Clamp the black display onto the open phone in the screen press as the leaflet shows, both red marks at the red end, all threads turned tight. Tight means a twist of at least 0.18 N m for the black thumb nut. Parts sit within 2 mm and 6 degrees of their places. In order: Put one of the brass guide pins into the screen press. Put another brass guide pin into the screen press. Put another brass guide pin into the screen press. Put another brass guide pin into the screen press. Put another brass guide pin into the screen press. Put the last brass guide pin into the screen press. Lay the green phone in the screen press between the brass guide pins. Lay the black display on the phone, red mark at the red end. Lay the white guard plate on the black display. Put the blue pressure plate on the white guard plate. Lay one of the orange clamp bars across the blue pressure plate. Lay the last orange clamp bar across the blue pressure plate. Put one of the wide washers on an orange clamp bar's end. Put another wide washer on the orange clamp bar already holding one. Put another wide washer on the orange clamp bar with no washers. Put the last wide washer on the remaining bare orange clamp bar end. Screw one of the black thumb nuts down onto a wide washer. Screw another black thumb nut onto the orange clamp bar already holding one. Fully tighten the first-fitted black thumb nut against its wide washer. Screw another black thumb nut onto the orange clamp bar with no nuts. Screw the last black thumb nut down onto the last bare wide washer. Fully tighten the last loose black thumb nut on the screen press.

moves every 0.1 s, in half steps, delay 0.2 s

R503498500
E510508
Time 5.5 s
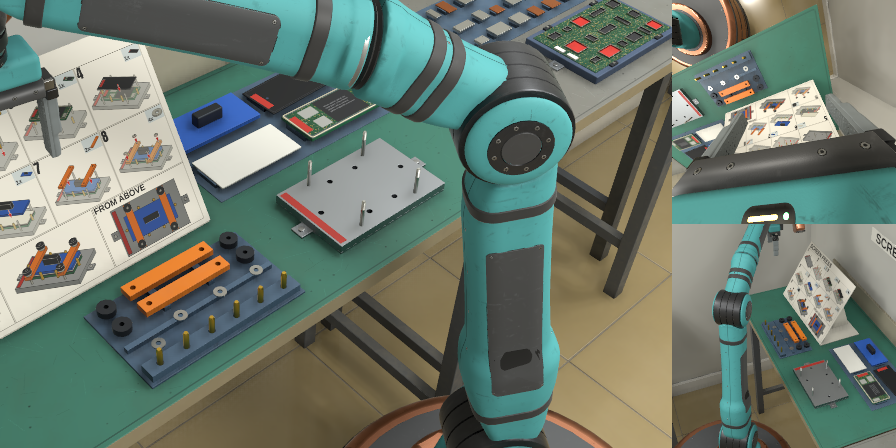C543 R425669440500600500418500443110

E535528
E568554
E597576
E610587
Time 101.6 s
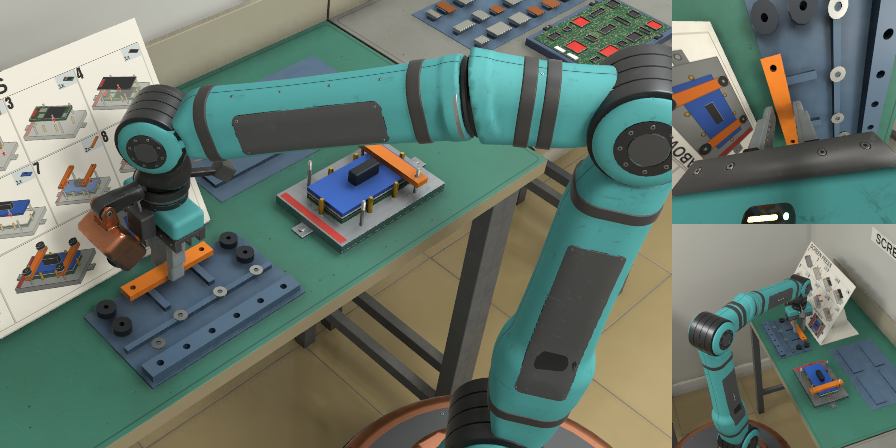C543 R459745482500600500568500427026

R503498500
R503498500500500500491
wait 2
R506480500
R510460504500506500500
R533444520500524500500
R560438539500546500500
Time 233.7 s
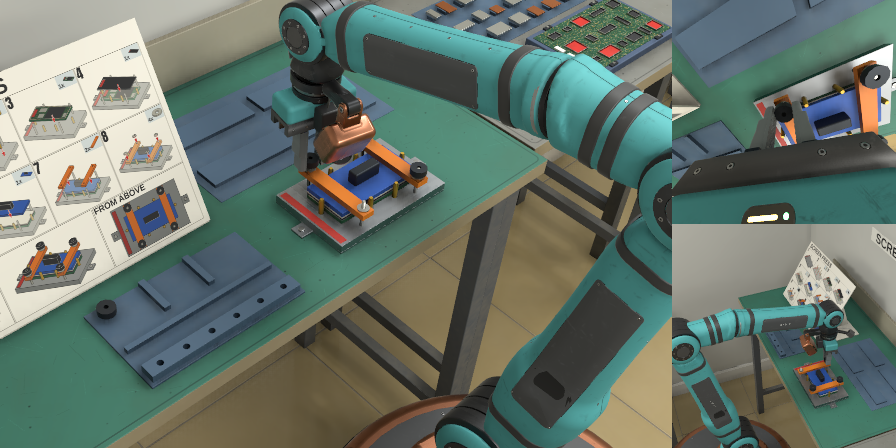C543 R505735529500600500586500550024

R502500498500632500500
R502500498500634500500
R502500500500634500500
R502500499500634500500
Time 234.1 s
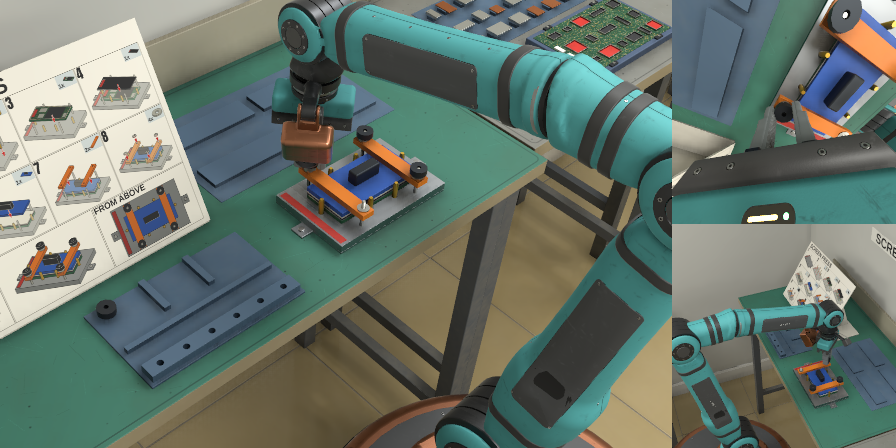C543 R505735529500600500598500481024

R502500499500634500500
R501500499500634500500
R501500498499634502500
R503500499499634502500
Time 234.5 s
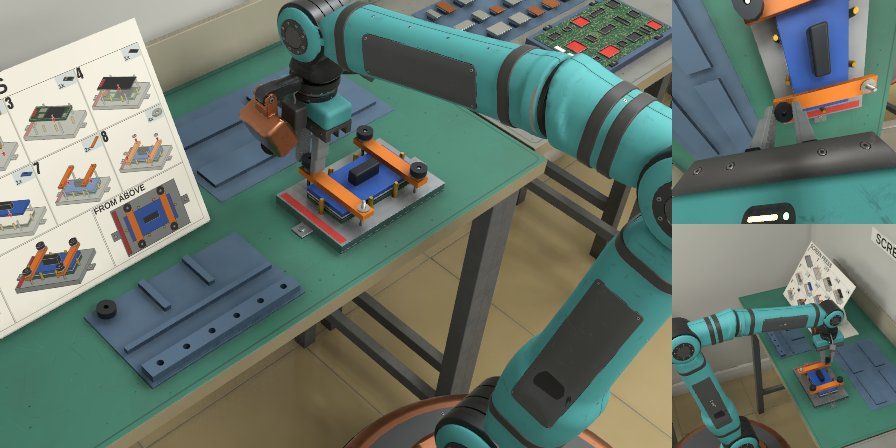C543 R505735529500600500557500418024

R502500498500634500500
R502500498500634500500
R502500500500634500500
R502500499500634500500
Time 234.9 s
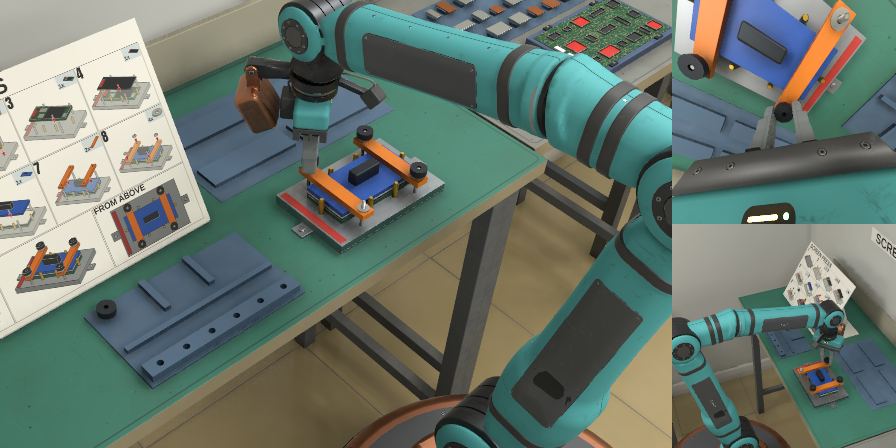C543 R505736529500600500483500401024

R502500499500634500500
R501500499500634500500
R501500498500634500500
R503500499500634500500
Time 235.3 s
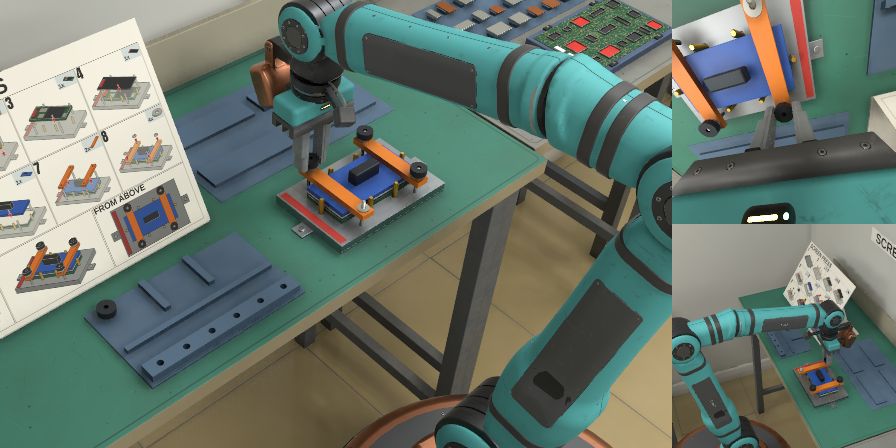C543 R505736529500600500419500442024

R502500499500634500500
R502500498500634500500
R502500498500634500500
R502500499500634500500
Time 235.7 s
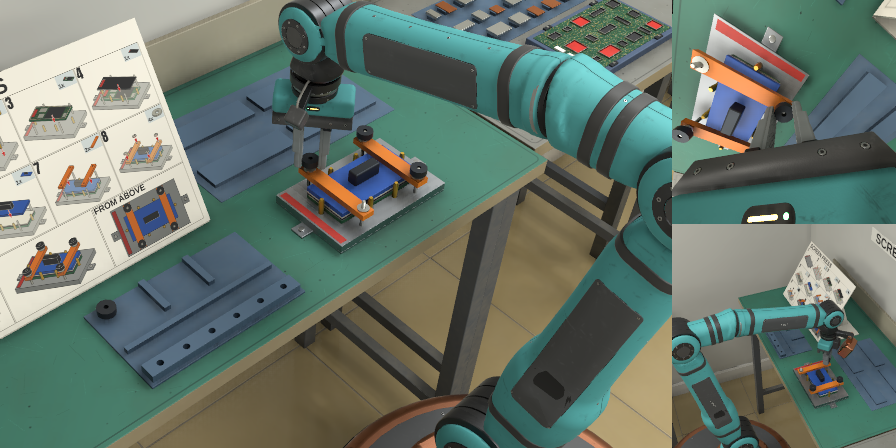C543 R505736529500600500401500515024

R502500499500634500500
R501500499500636500500
R501500498500636500500
R501500498500634500500
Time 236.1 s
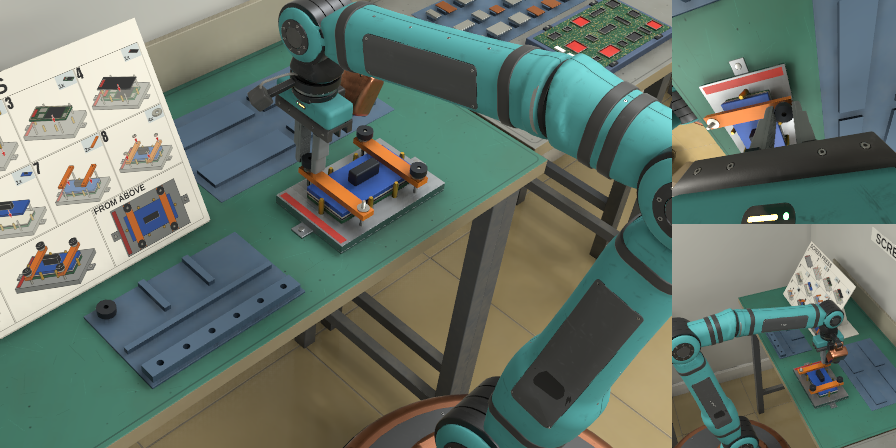C543 R505736529500600500440500580024

R502500499500634500500
R502500498500626500500
R502500498500592500500
hold
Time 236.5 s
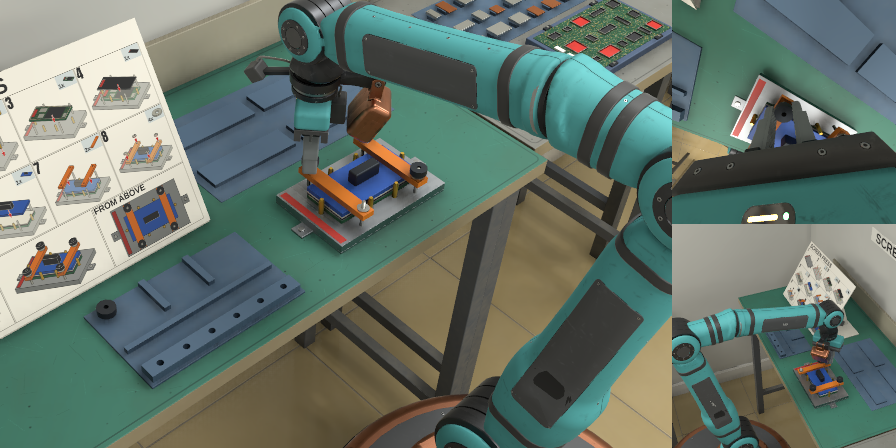C543 R505736529500600500514500599024

R502500499
hold
hold
hold
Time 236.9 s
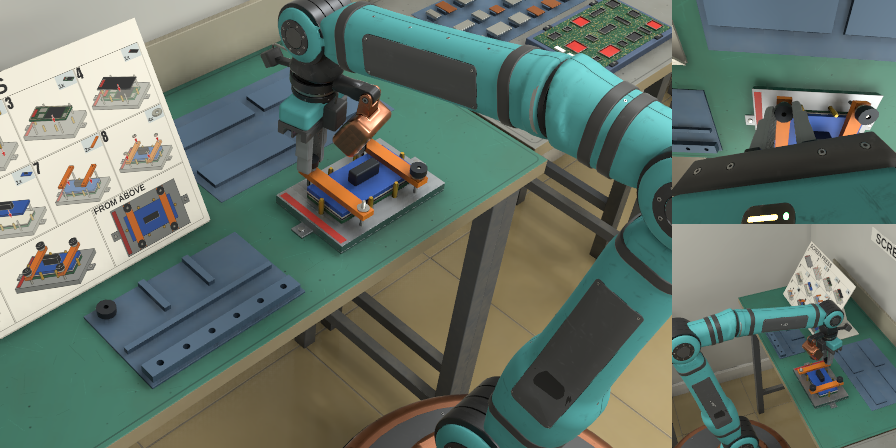C543 R505736529500600500551500586024

R502500499500458500510
R502500499500414500500
R502500499500380500500
R501498497500370500500
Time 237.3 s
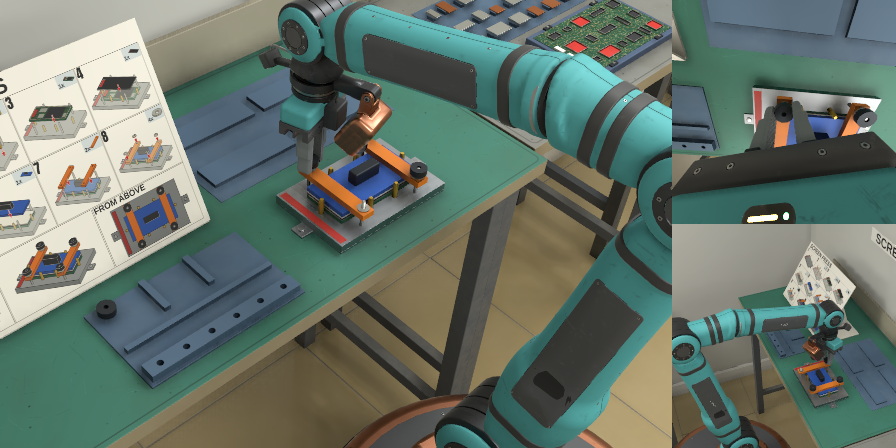C543 R505736529500600500542500591033

R502496498500366500500
R500496498500366500500
R500496498500366500500
R501498498502366501500
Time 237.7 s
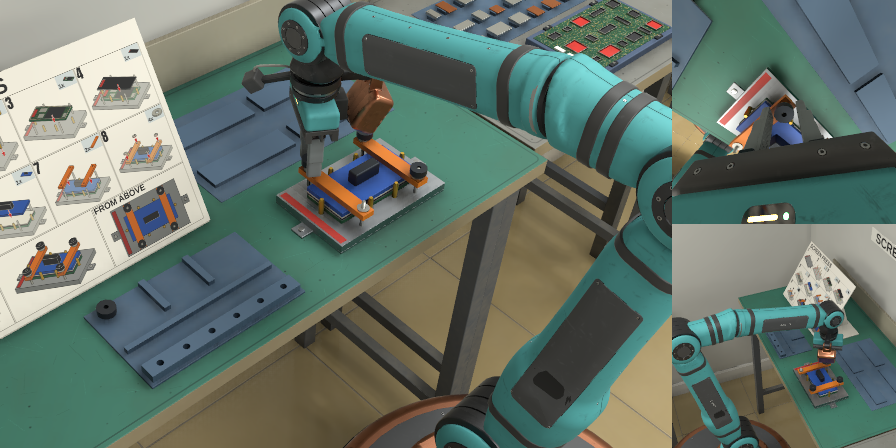C543 R505736529500600500468500595034

R501498498502366501500
R501498499501366501500
R502498499500366500500
R502498499500366500500
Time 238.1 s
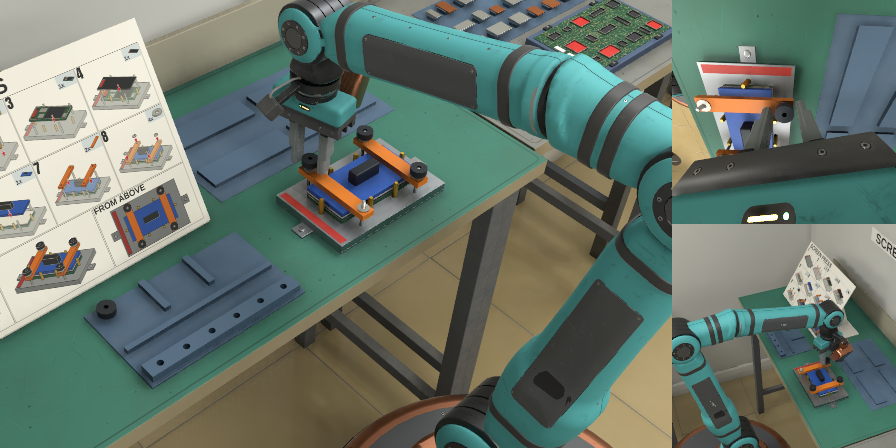C543 R505736529500600500410500544034

R502498500500366500500
R502498498500368500500
R500498498500368500500
R501498498500366500500
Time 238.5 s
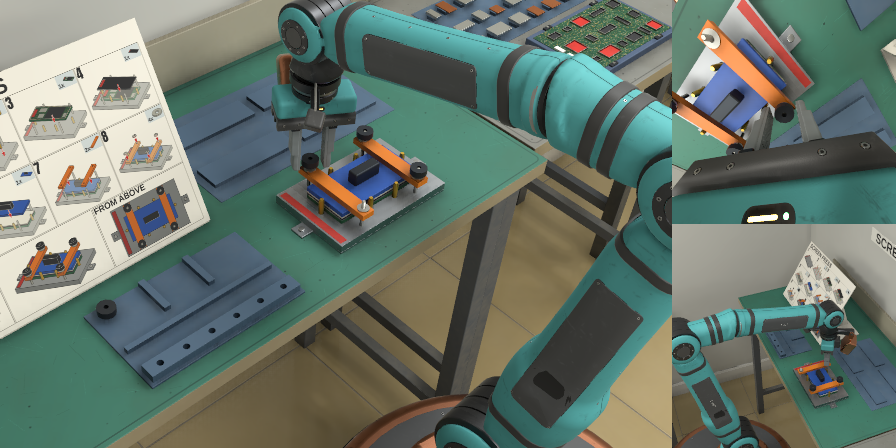C543 R505736529500600500405500468034

R501498498500366500500
R501498499500366500500
R502498499500366500500
R502498499500366500500
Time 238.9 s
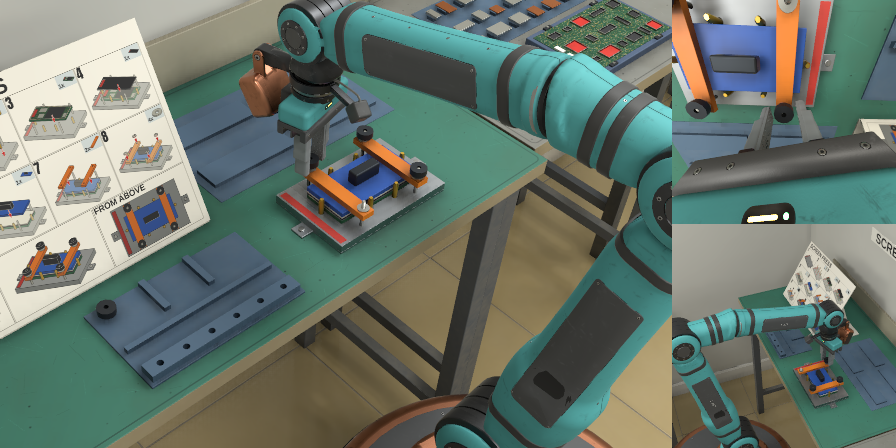C543 R505736529500600500456500410034

R502498500500366500500
R500498500500366500500
R500498498500366500500
R501498498500366500500
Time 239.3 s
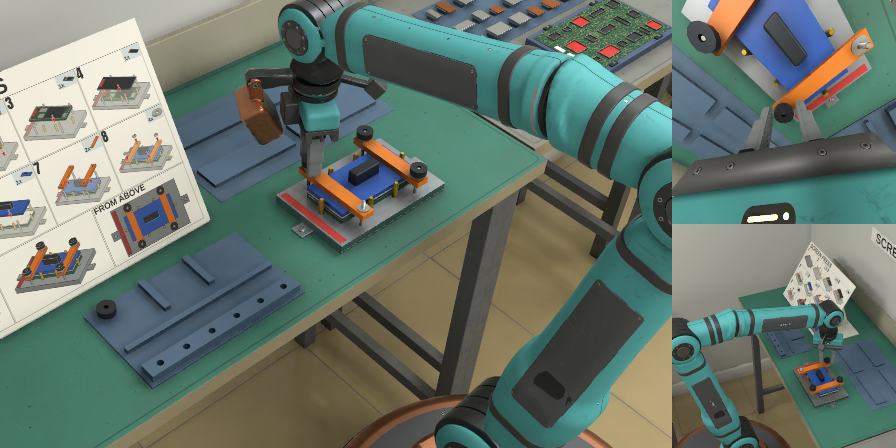C543 R505736529500600501532501405034

R501498498498366499500
R501498499499368499500
R500498500500368500500
R502498499500374500500
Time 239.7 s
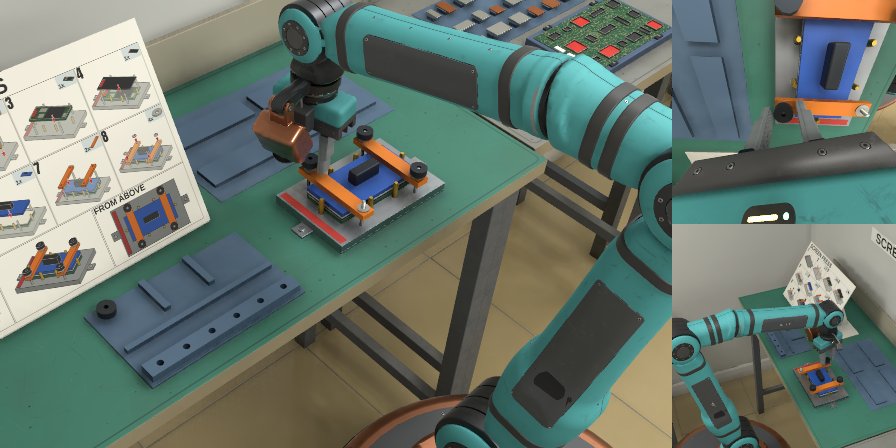C543 R505736529500600500590500456034

R502498498500410500500
R502498498500452500500
hold
R500498498500496500485
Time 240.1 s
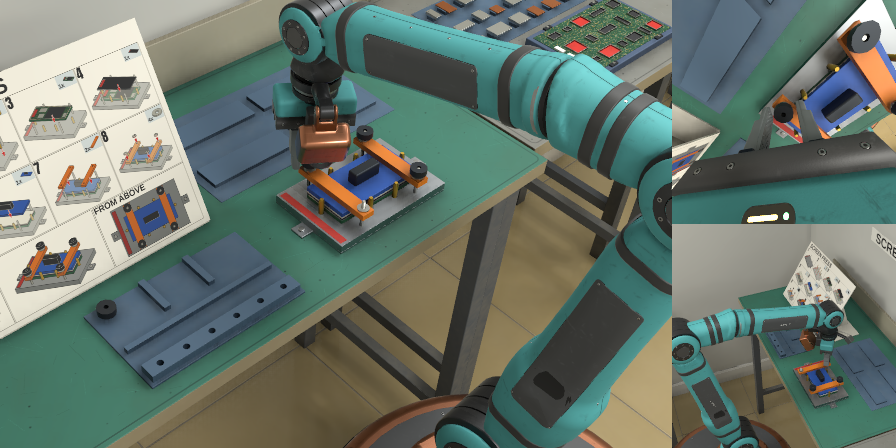C543 R505736529500600500598500520034

hold
hold
hold
R502498500500508500500
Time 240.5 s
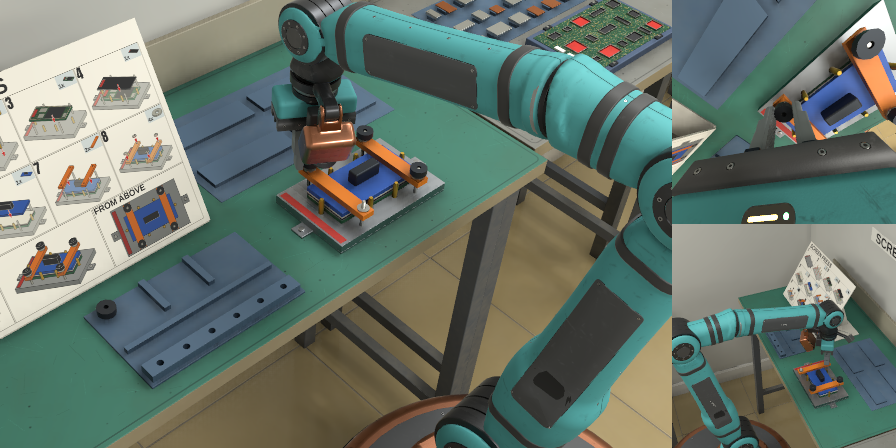C543 R505736529500600500597500524024

R502498500500544500500
R502498500500586500500
R502498500500616500500
R502498500500630500500
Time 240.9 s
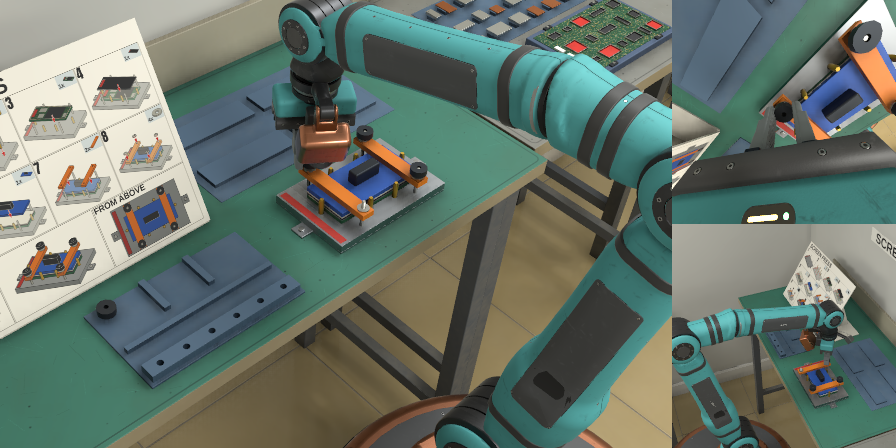C543 R505736529500600500599500511024

R502498500500634500500
R502498499500634500500
R502498499500634500500
R501498499500634500500
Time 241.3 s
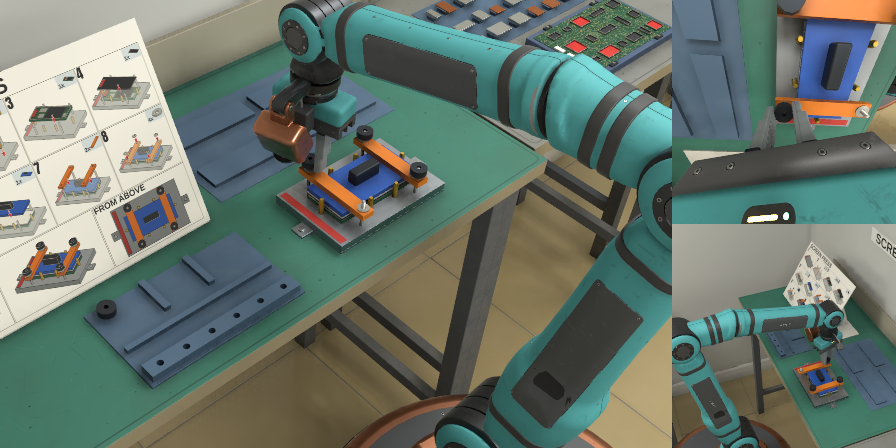C543 R505736529500600500581500441024

R503498500500636500500
R503498499500634500500
R502498499500634500500
R502498498500634500500
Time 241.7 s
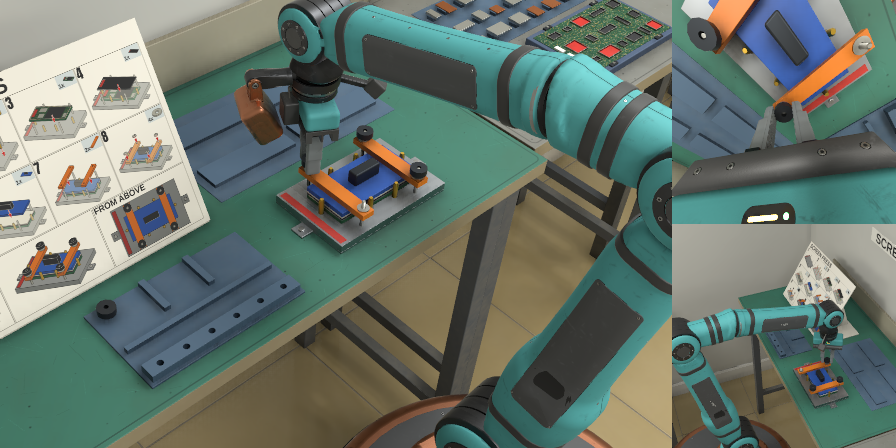C543 R505736529500600500515500401024

R502498498500634500500
R502498499500634500500
R502498499500634500500
R501498499500634500500
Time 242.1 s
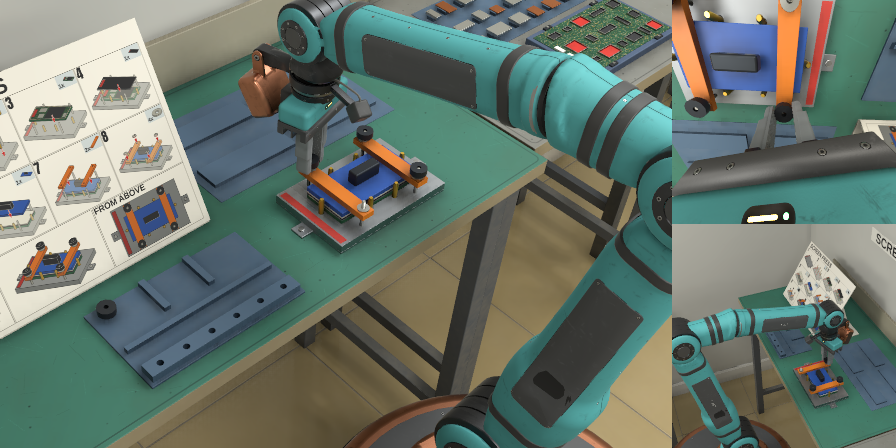C543 R505736529500600500440500420024

R501498498500634500500
R503498499500634500500
R502498499500634500500
R502498498500634500500
